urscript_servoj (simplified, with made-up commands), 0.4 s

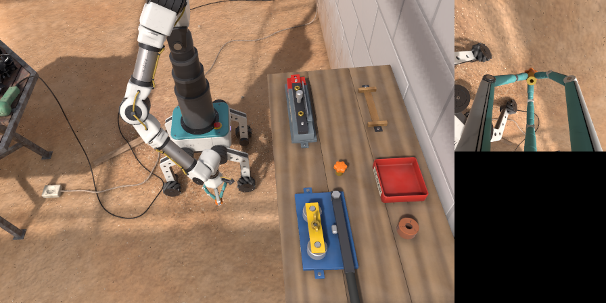R joints -31 26 8 69 -140 42 -65, 91 -428 336, 0 -1 -100, -75 -66 0, 16, tips 0 -12 198, 13 9 199, -13 8 199. Torso joints 323. Base. Camera 294 -1316 1865, -8 60 -80, 99 0 -11
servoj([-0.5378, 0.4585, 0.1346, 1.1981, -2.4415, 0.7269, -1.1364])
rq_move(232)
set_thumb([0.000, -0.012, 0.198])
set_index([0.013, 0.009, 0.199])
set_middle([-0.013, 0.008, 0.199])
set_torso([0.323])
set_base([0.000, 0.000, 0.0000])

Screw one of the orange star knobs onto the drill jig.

servoj([-0.7015, 0.5707, 0.2521, 1.5956, -2.4280, 0.9796, -0.9589])
rq_move(254)
set_thumb([0.001, -0.001, 0.195])
set_index([-0.012, -0.002, 0.188])
set_middle([0.013, -0.001, 0.188])
